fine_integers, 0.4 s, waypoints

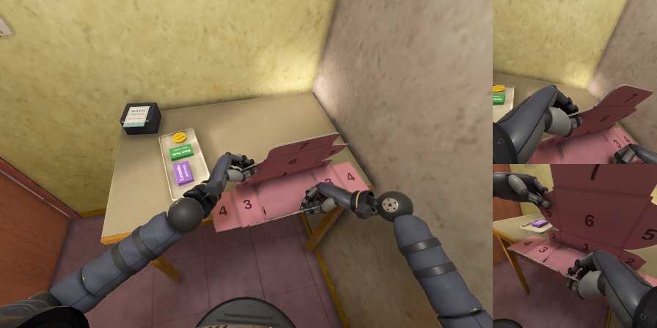R 435 -158 834, -15 54 -83, 87 47 15, 0, tips 18 40 124, 28 52 125, 4 54 124, -12 53 121, -26 49 108. L 485 7 959, 37 -81 -44, -93 -29 -24, 0, tips 15 -39 123, 19 -51 125, 3 -52 125, -13 -51 122, -28 -51 109. Base. Head 3 52. Camera 124 4 1443, 61 4 -79, 6 -100 0
43517,-15786,83437,-13059,-23183,-5723,0,1760,3980,12422,2797,5189,12493,354,5357,12424,-1247,5302,12120,-2648,4932,10799,48469,701,95924,17872,-15213,13203,0,1540,-3928,12350,1945,-5116,12484,261,-5170,12500,-1297,-5142,12152,-2779,-5061,10924,0,0,0,609,9157

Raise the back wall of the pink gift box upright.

43825,-15013,83647,-12178,-23034,-4821,26,1850,7284,10707,1960,3725,11772,412,4651,12111,-1214,5035,12051,-2706,4861,10776,52684,3227,96132,18873,-12903,10157,0,1811,-7039,10745,1918,-3497,11700,525,-4223,12013,-1112,-4503,11828,-2675,-4851,10821,2,0,-1,606,9156
